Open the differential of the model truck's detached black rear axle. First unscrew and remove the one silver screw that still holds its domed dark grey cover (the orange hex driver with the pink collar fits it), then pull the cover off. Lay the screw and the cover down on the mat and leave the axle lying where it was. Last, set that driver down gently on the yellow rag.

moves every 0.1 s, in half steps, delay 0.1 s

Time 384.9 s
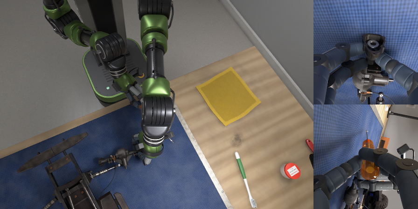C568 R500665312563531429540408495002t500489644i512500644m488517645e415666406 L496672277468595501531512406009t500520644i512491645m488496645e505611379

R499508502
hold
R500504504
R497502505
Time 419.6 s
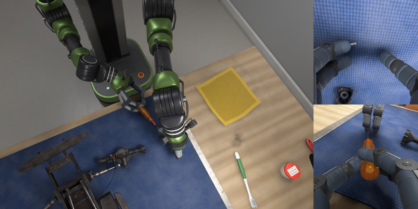C568 R496672317565521427432474431001t500490644i512499643m488517645e403667418 L522674281497600495549497413037t500528646i512472646m488474647e509623385

Li500502502
hold
L500512504498498499500i500503501
L503512504498492499500
L503514504498484499500
L504514505498476499500i500504501
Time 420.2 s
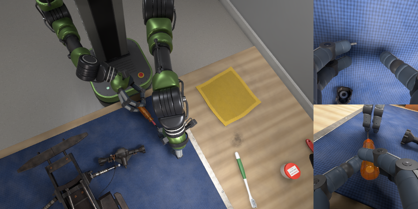C568 R496671317565521427432474431001t500490644i512499643m488517645e403667418 L523674281497600495550497413037t500528646i512472647m488474647e509622385

L504514505498470499500
L506514505498468499500
L506514505498466499500
L506514505498466499500i500504501
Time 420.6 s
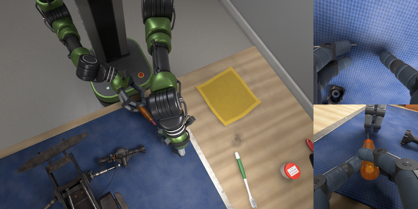C568 R496671317565521427432474432001t500490644i512499643m488517645e403667418 L524674281498600495564497423037t500528646i512473647m488474647e508621384

L504516505498468499500i500504500
L504516505498474499500
R494498508 L503514504496482498500
R493498510 Li500505501
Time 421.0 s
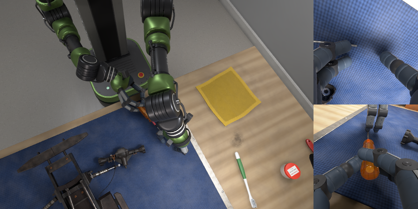C568 R496671317565521427432474432001t500490644i512499643m488517645e403667418 L524674282498600494575498434037t500528646i512473646m488474647e507618383

hold
R492496512
R491496513
R488498514 Li500506501
